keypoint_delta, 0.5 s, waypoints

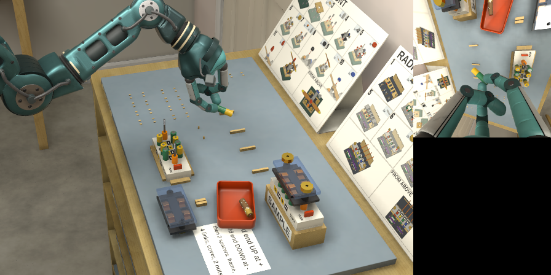R 36 717 1063, 31 95 8, -91 27 31, 18, tips 0 29 105, 10 6 153, -10 6 153. Base. Camera 1737, 1 61 80, 100 -2 0

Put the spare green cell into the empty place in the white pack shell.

R486509470406514562439482566t500500500i489494494m512493493 B500500500
